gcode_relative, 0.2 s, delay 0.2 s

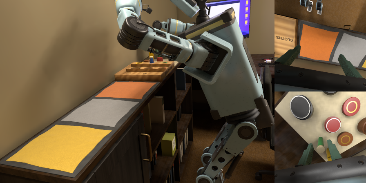R 481 -479 53, -1 0 -100, 42 91 -1, 41. L 384 197 259, 0 0 -100, 0 100 0, 110. Base. Camera -106 1345 429, 38 -86 -33, -92 -37 -10

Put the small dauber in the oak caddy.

T1 G91 G1 X0.0 Y-0.1 Z-0.4 A0.0 B0.0 C0.0 S34.5
